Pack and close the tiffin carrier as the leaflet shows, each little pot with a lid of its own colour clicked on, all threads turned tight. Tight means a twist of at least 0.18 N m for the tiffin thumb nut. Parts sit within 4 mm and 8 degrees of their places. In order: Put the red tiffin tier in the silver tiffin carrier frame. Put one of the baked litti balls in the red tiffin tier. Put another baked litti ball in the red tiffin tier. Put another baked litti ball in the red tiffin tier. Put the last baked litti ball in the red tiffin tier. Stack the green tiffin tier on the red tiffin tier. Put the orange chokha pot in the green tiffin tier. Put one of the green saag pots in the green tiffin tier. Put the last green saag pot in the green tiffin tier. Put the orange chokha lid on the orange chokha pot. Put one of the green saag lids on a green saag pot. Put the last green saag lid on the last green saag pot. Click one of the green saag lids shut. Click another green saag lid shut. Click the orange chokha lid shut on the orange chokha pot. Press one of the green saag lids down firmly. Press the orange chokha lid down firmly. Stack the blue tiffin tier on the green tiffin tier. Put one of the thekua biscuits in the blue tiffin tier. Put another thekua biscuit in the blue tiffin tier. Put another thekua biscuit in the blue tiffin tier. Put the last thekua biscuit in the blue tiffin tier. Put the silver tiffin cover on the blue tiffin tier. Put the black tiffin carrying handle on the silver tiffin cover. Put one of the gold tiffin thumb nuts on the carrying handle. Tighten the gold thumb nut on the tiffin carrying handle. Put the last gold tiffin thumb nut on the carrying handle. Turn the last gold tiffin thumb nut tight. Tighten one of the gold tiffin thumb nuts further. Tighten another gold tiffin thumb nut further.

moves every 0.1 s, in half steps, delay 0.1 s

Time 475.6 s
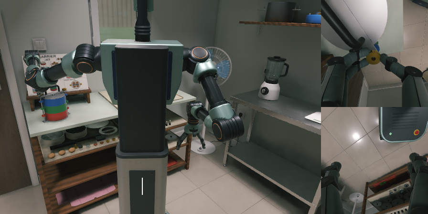C522 R546668516500600500400500495126t500425646i512574647m488574647e567599440 L313618579500600500532500405019t500518645i512483646m488482646e353576512

Lt500501500i500499500m500499500
Lt500502500i500498500m500498500
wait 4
L503498498500492500500
L504498500500454500500
L504496500500412500500
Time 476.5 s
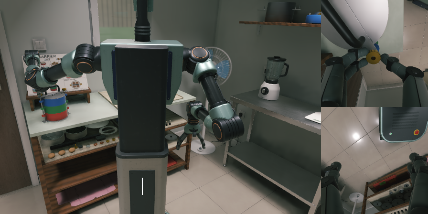C522 R546668516500600500400500495126t500425646i512574647m488574647e567599440 L313618579500600500538500407023t500520645i512481646m488480646e353576512

L503496501500392500500
L502496499500390500500
L502498499500392500500
L503498501501388502500
L503496501501388502500
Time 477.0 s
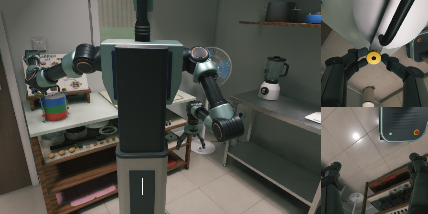C522 R546668516500600500400500495126t500425646i512574647m488574647e567599440 L313618579500600500598500482023t500520645i512481646m488480646e353576513

L502496499500396500500
L502496499500438500500
L502498499500478500500
hold
hold
